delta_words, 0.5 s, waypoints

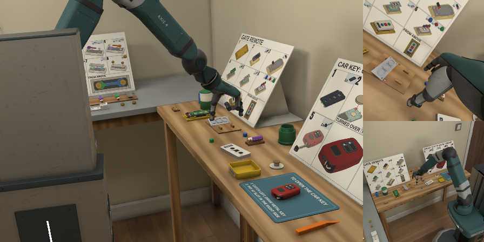R 119 445 1338, -4 98 17, 97 0 26, 58, tips 15 -3 124, 15 97 125, 7 43 74. Base. Camera 514, -2 32 95, 100 7 0

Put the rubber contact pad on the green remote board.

R left 16 down 12 away 92 tipaway 6 tipleft 1 close 1t500500500i500500500m500500500 B500500500
